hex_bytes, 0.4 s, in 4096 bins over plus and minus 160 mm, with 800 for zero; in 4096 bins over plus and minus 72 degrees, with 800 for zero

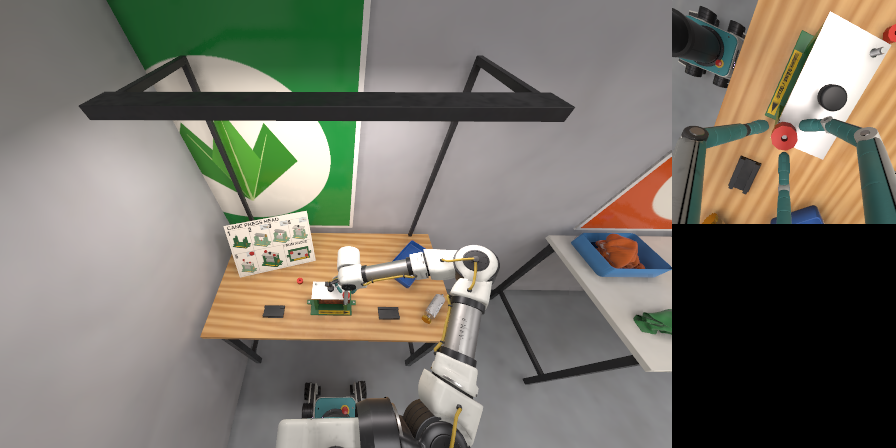R 43 953 413, 0 100 0, 11 0 99, 45, tips 0 -29 199, 25 14 199, -25 14 199. Base. Camera 1114, 0 76 66, 100 0 0

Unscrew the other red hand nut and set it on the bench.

80A80380380A801D62C2580081A8007E57F380181B7F3801800800800
